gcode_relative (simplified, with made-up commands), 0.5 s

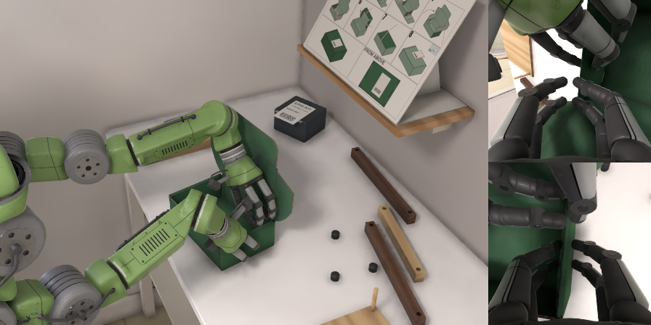R 610 -116 47, 57 15 -81, 11 -99 -11, 11, tips 18 -17 146, 18 10 145, -18 9 146, -18 -25 146. L 662 -114 109, 9 -58 -81, -1 81 -59, 7, tips 19 12 146, 18 -11 147, -18 -12 147, -18 12 146. Base. Camera -39 -1045 1125, 46 66 -59, 82 -57 0

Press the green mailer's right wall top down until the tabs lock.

T1 G91 G1 X0.0 Y0.3 Z0.0 A0.0 B0.0 C0.0 S0.0
T2 G91 G1 X-2.0 Y-4.5 Z-9.3 A0.0 B0.0 C-1.0 S7.1
T2 M100 (thumb) 0.0 -1.2 0.0
T2 M100 (middle) 0.0 1.1 0.5
T2 M100 (ring) 0.0 -1.6 -0.2
